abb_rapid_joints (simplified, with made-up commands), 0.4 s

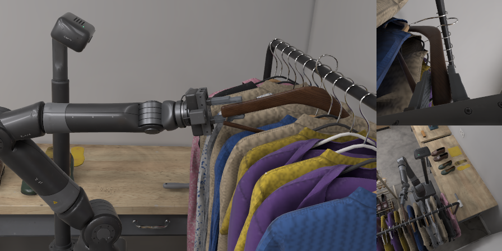R joints -15 -45 -26 128 -145 17 -141, 389 -208 1444, 91 -33 25, -26 2 97, 31. Camera 104 -1316 1782, 14 93 -33, 99 -12 7
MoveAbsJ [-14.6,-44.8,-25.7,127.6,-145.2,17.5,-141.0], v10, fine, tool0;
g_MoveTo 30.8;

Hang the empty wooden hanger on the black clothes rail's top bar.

MoveAbsJ [-19.0,-45.3,-28.4,130.2,-148.4,21.8,-139.7], v60, fine, tool0;
g_MoveTo 0.0;
